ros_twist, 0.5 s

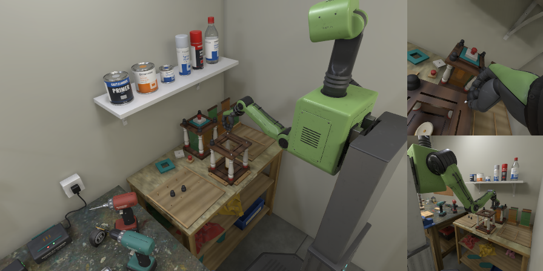R 637 -165 250, 3 5 -100, 99 -11 2, 19, tips 14 28 124, 24 62 126, 7 61 125, -10 38 59. Base. Camera -215 698 1067, 63 -51 -58, -65 -76 -5

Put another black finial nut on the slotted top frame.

twist: {linear: {x: -0.002, y: 0.002, z: -0.021}, angular: {x: 0.02, y: 0.01, z: -0.03}}
gripper: {position: 0.004}
thumb: {thumb_x: 0.000, thumb_y: 0.000, thumb_z: 0.000}
index: {index_x: 0.000, index_y: 0.000, index_z: 0.000}
middle: {middle_x: 0.000, middle_y: 0.000, middle_z: 0.000}
ring: {ring_x: 0.000, ring_y: 0.000, ring_z: 0.000}
cmd_vel: {linear: {x: 0.000, y: 0.000}, angular: {z: 0.000}}
